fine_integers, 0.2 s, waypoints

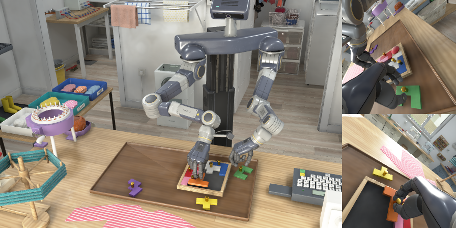R 565 -314 56, 6 -7 -100, 74 -66 10, 4, tips 15 36 124, 24 54 125, 6 55 125, -10 43 56, -22 41 51. L 527 -117 55, 0 0 -100, 35 94 0, 28, tips 15 -25 125, 23 -68 125, 6 -68 125, -10 -40 66, -21 -39 59. Base. Camera 1776 -676 999, -87 18 -46, 21 98 -3
56533,-31449,5644,27824,12464,446,397,1474,3554,12403,2376,5379,12548,634,5523,12519,-1004,4276,5592,-2190,4119,5089,52745,-11651,5501,5535,30890,-44,2822,1465,-2510,12463,2325,-6840,12513,583,-6824,12507,-1010,-4001,6590,-2137,-3904,5949,0,0,0

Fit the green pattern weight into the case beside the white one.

56471,-31449,5646,27623,12522,473,0,1598,4644,12078,2211,4688,12284,592,4922,12207,-1016,4301,5582,-2115,4042,5158,52747,-11729,4819,5534,30889,-44,1755,1465,-3210,12463,2325,-6440,12513,583,-6424,12507,-1014,-4004,6576,-2116,-3922,5945,-5,26,0
